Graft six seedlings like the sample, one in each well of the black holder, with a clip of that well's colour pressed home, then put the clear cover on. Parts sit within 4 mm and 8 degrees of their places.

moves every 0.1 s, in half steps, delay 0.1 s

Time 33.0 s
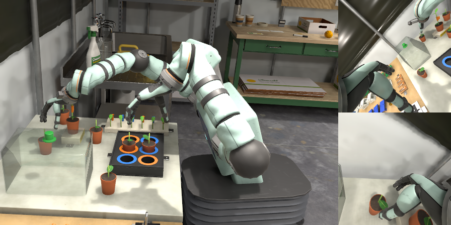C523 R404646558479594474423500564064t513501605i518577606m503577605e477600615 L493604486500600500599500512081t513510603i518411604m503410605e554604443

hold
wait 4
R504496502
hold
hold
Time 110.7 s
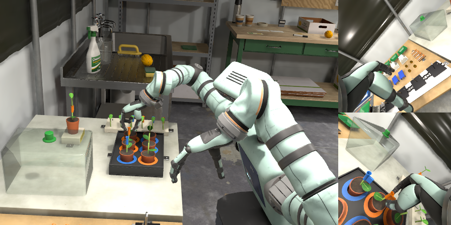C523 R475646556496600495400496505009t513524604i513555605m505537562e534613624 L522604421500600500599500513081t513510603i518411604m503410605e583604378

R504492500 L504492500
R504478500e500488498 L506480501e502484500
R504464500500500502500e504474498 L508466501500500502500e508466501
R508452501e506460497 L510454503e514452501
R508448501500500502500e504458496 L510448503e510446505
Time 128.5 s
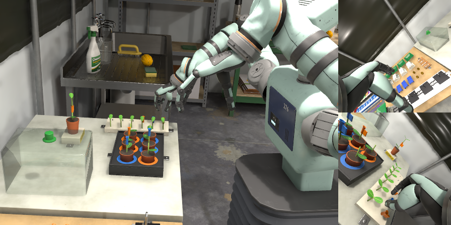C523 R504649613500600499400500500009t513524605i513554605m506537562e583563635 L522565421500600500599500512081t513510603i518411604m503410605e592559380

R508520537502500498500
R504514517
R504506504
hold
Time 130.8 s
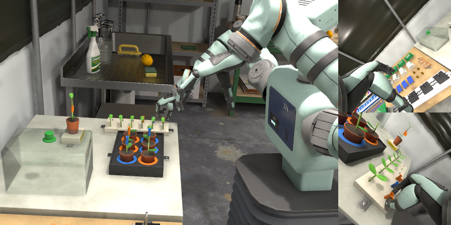C523 R506663621500600500400500500007t513525605i513553606m506537562e580568636 L522565421500600500599500512081t513510603i518411604m503410605e592559380

Rt500505500i501494500
Rt500505500i501494500
Rt500502499i500496499
Rt500506498i500494498m500500499
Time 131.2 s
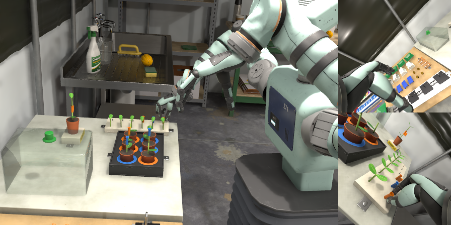C523 R506663621500600500400500500000t513531605i514547606m506537562e580568636 L522565421500600500599500512081t513510603i518411604m503410605e592559380

Rm500500497
R502498498t501508497i501498498
Ri500498499m500500497
Rt501507498i500498499m500500497
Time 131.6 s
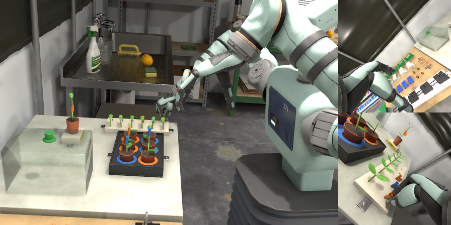C523 R505663621500600500400500500000t512531605i514543605m506537560e580568636 L522565421500600500599500512081t513510603i518411604m503410605e592559380

Rt502507498i501497498
R502494498t502508498i501497498m500500497
R502482498i501497498
R502464496i500497498m500500498
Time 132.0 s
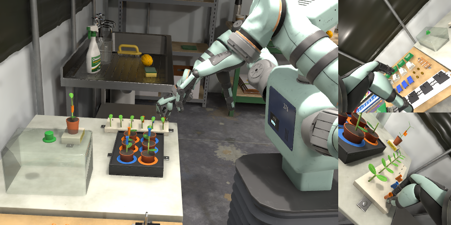C523 R505663621500600500400500500000t512531605i514543605m506537557e580568636 L522565421500600500599500512081t513510603i518411604m503410605e592559380

R500442484t502506498i500499499
R497426466t502505498i500500499m500500501e523474492
R494432437500502500500i500500499
R489446414i500500499
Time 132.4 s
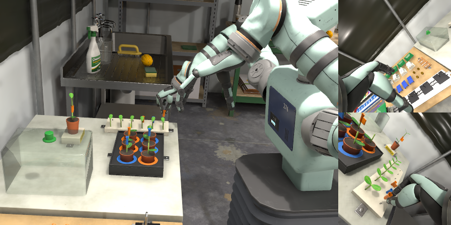C523 R505652617500600500400500500000t513531605i514543605m506537555e584563635 L522565421500600500599500512081t513510603i518411604m503410605e592559380

R486462402500502500500t501506498i500500499m500500501
R484472396
R485476394498502500500t501507498i500499499
R485474394t502508498i500499499
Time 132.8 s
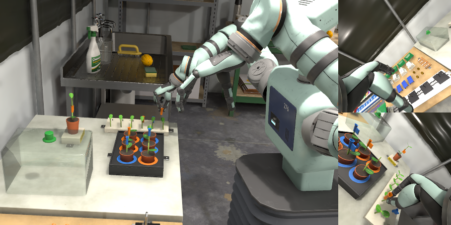C523 R502643596500600501400500501000t513531604i514543605m506537556e579567636 L522565421500600500599500512081t513510603i518411604m503410605e592559380

R486474396500502500500i500498499m500500499
R486476396i500498498
R485476394500502502500i500497498m500500498e397550462
R484476396i500498498
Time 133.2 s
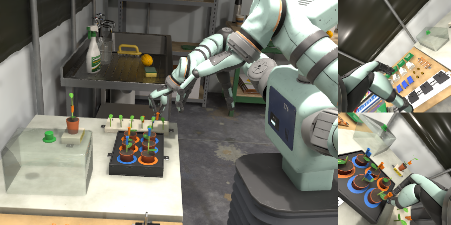C523 R498638572500600500400500503000t513531605i514543605m506537556e561579634 L522565421500600500599500512081t513510603i518411604m503410605e592559380

R487478394500502500500i500498498
R486482396
R487500406
R492520421500502502500
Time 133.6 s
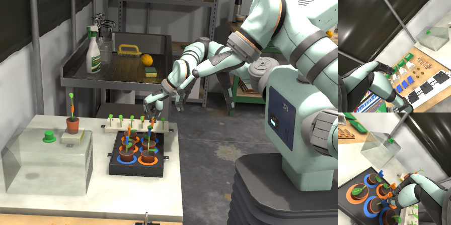C523 R494634549500600500400500505000t513531605i514543605m506537555e538587620 L522565421500600500599500512081t513510603i518411604m503410605e592559380

R497528453
R500530484
R502518498i500499499
R502504502t502506498i500500499m500500501
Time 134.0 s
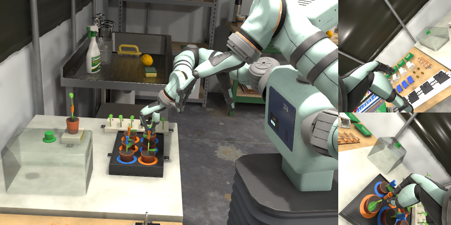C523 R492640537500600500400500505000t513531605i514543605m506537555e529592610 L522565420500600500599500512081t513510603i518411604m503410605e592559380

Ri500500499
Ri500500499m500500502
Ri500500499
hold
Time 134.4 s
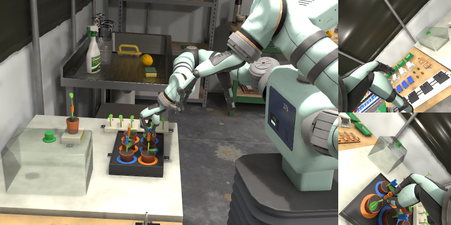C523 R492640537500600500400500505000t513531605i514543605m506537556e529593610 L522565421500600500599500512081t513510603i518411604m503410605e592559380

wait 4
R502498502
hold
hold
R504500504494500501500
R503504506490500503500
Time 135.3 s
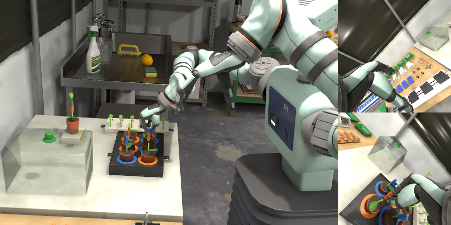C523 R492641537500600500400500505000t513531605i514543605m506537557e529593610 L522565421500600500599500512081t513510603i518411604m503410605e592559380

R503506506490500503500
R504508504492500503500
R504508502
R502508502
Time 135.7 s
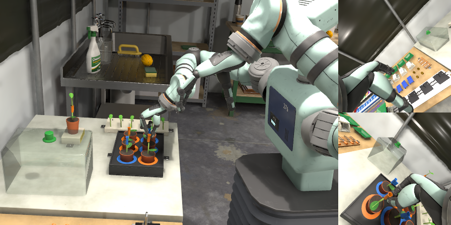C523 R492642538498600493400498505000t513531605i514543605m506537557e532595614 L522565421500600500599500512081t513510603i518411604m503410605e592559380

R502508500
R502508500
hold
hold
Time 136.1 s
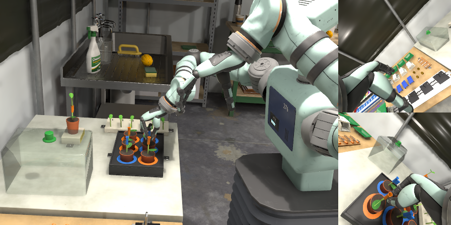C523 R492644538497600492400498505000t513531604i514543605m506537557e532597614 L522565421500600500599500512081t513510603i518411604m503410605e592559380

hold
R502500500t502511497i500497498
R502504500t503515495i502492496m500500499
R502504502t503516494i502491495m500500498
R502504502
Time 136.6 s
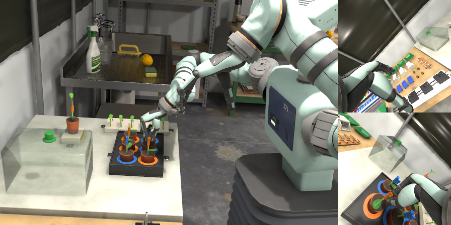C523 R492646538497600492400498506000t513532604i514543605m506537556e532597614 L522565421500600500599500512081t513510603i518411604m503410605e592559380

R502506500t503517493i502487493m500500498
R502506500t503518492i502483491m500501498
R502508500t503520491i503480490
R502510500t504522489i504478488
